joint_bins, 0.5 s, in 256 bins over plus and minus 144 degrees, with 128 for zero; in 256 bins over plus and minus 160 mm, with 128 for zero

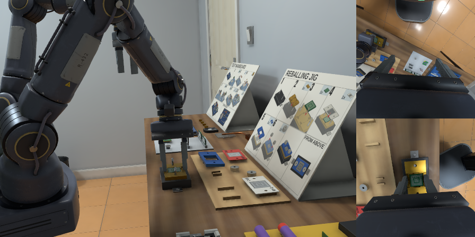R joints -1 31 10 110 -43 62 -28, 407 -219 42, -10 -24 -97, -92 39 0, 43. L joints -40 20 -4 81 -15 91 38, 396 48 294, 0 0 -100, 0 100 0, 110. Torso joints 439. Camera -1 -1025 349, 46 87 -19, 88 -48 -6

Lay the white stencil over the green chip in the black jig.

131 124 129 125 132 131 120 166 128 128 128 128 128 128 128 255 128
